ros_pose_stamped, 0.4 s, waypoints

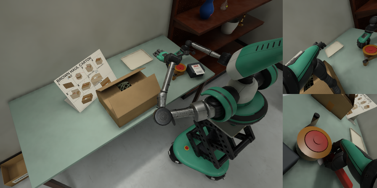R 640 -96 21, 0 0 -100, 14 99 0, 32, tips 15 22 124, 21 69 125, 4 68 125, -13 68 121, -28 72 109. L 499 204 305, 19 -17 -97, -96 16 -21, 96, tips 14 36 107, 21 -130 107, 4 -130 108, -13 -131 104, -30 -124 84. Base. Camera -121 836 1104, 49 -35 -80, -57 -82 1
right_pose: {position: {x: 0.6396, y: -0.0958, z: 0.0209}, orientation: {x: 0.072, y: 0.997, z: 0.001, w: 0.001}}
right_gripper: {position: 0.0315}
right_thumb: {thumb_x: 0.0151, thumb_y: 0.0223, thumb_z: 0.1241}
right_index: {index_x: 0.0210, index_y: 0.0693, index_z: 0.1251}
right_middle: {middle_x: 0.0041, middle_y: 0.0684, middle_z: 0.1251}
right_ring: {ring_x: -0.0126, ring_y: 0.0684, ring_z: 0.1214}
right_little: {little_x: -0.0277, little_y: 0.0716, little_z: 0.1094}
left_pose: {position: {x: 0.4988, y: 0.2041, z: 0.3051}, orientation: {x: -0.635, y: 0.762, z: -0.126, w: 0.017}}
left_gripper: {position: 0.0960}
left_thumb: {thumb_x: 0.0143, thumb_y: 0.0360, thumb_z: 0.1066}
left_index: {index_x: 0.0214, index_y: -0.1301, index_z: 0.1069}
left_middle: {middle_x: 0.0041, middle_y: -0.1302, middle_z: 0.1078}
left_ring: {ring_x: -0.0126, ring_y: -0.1305, ring_z: 0.1041}
left_little: {little_x: -0.0304, little_y: -0.1242, little_z: 0.0844}
base: {forward: 0.0000, left: 0.0000, turn_left: 0.000}

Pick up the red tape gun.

right_pose: {position: {x: 0.6396, y: -0.0958, z: 0.0203}, orientation: {x: 0.072, y: 0.997, z: 0.001, w: 0.001}}
right_gripper: {position: 0.0194}
right_thumb: {thumb_x: 0.0152, thumb_y: 0.0282, thumb_z: 0.1241}
right_index: {index_x: 0.0210, index_y: 0.0627, index_z: 0.1251}
right_middle: {middle_x: 0.0041, middle_y: 0.0601, middle_z: 0.1251}
right_ring: {ring_x: -0.0126, ring_y: 0.0602, ring_z: 0.1214}
right_little: {little_x: -0.0278, little_y: 0.0635, little_z: 0.1094}
left_pose: {position: {x: 0.4993, y: 0.2032, z: 0.3045}, orientation: {x: -0.635, y: 0.762, z: -0.122, w: 0.015}}
left_thumb: {thumb_x: 0.0135, thumb_y: 0.0359, thumb_z: 0.1067}
left_index: {index_x: 0.0213, index_y: -0.1303, index_z: 0.1070}
left_middle: {middle_x: 0.0040, middle_y: -0.1297, middle_z: 0.1086}
left_ring: {ring_x: -0.0125, ring_y: -0.1307, ring_z: 0.1045}
left_little: {little_x: -0.0304, little_y: -0.1247, little_z: 0.0834}
base: {forward: 0.0003, left: 0.0001, turn_left: 0.000}
